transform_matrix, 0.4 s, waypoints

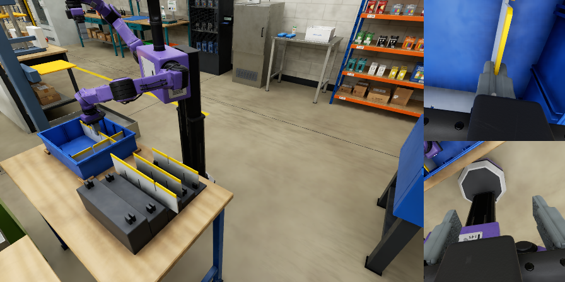R 378 -193 545, 0 0 -100, 0 -100 0, 94. L 479 19 91, 0 0 -100, -95 -32 0, 4. Base. Camera 547 1238 763, -46 -68 -57, -83 56 -1
right matrix: 1.000 0.001 0.001 0.378 0.001 -1.000 0.001 -0.193 0.001 -0.001 -1.000 0.545; gripper: 0.094
left matrix: 0.320 -0.947 -0.003 0.479 -0.947 -0.320 0.001 0.019 -0.001 0.002 -1.000 0.091; gripper: 0.004
base: 0.000 0.000 0.000

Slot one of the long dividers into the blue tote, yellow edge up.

right matrix: 1.000 0.001 0.001 0.379 0.001 -1.000 0.001 -0.193 0.001 -0.001 -1.000 0.545
left matrix: 0.319 -0.948 -0.003 0.479 -0.948 -0.319 0.000 0.019 -0.001 0.003 -1.000 0.090; gripper: 0.036
